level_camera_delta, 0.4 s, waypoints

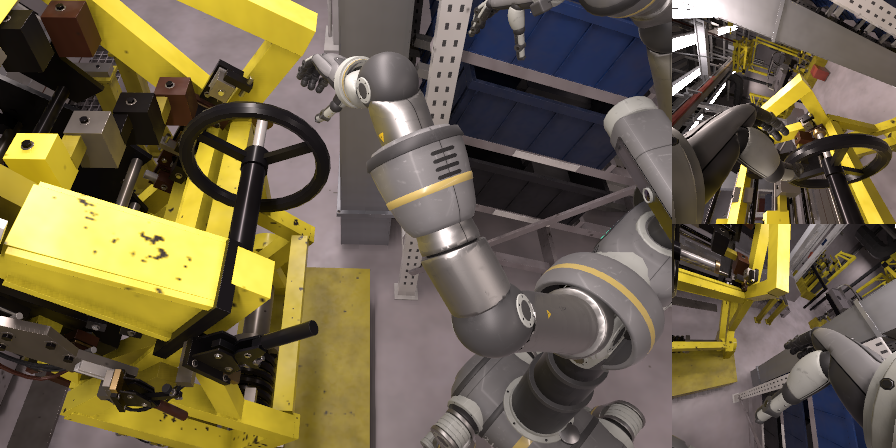R 269 558 824, 0 100 0, -68 0 73, 81, tips 13 -10 103, 18 89 104, 3 90 105, -11 90 102, -24 88 86. L -32 546 658, -52 84 17, 8 24 -97, 43, tips 12 -12 104, 18 -67 106, 3 -68 105, -10 -68 102, -23 -69 92. Camera 2166, -1 79 61, 100 1 0

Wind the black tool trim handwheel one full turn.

R500500500 L445541537501520520499t500501500i500500500m500501500r500500500l500501500
